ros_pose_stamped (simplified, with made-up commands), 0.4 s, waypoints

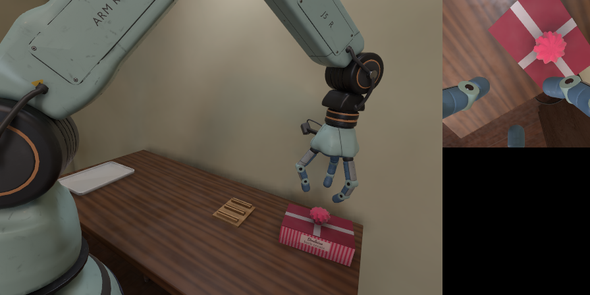R 413 -302 189, 3 1 -100, 46 -89 0, 58, tips 0 -37 147, 32 19 147, -32 18 146. Base. Camera -124 -356 435, 80 50 -33, 55 -83 7
pose: {position: {x: 0.4130, y: -0.3025, z: 0.1890}, orientation: {x: -0.971, y: -0.238, z: -0.016, w: 0.002}}
gripper: {position: 0.0581}
thumb: {thumb_x: 0.0000, thumb_y: -0.0372, thumb_z: 0.1466}
index: {index_x: 0.0320, index_y: 0.0188, index_z: 0.1468}
middle: {middle_x: -0.0319, middle_y: 0.0184, middle_z: 0.1462}
base: {forward: 0.0000, left: 0.0000, turn_left: 0.000}

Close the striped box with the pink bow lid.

pose: {position: {x: 0.4059, y: -0.3030, z: 0.1920}, orientation: {x: -0.971, y: -0.238, z: -0.013, w: 0.004}}
gripper: {position: 0.0577}
thumb: {thumb_x: 0.0000, thumb_y: -0.0375, thumb_z: 0.1466}
index: {index_x: 0.0323, index_y: 0.0194, index_z: 0.1467}
middle: {middle_x: -0.0317, middle_y: 0.0182, middle_z: 0.1461}
base: {forward: -0.0001, left: 0.0000, turn_left: 0.000}
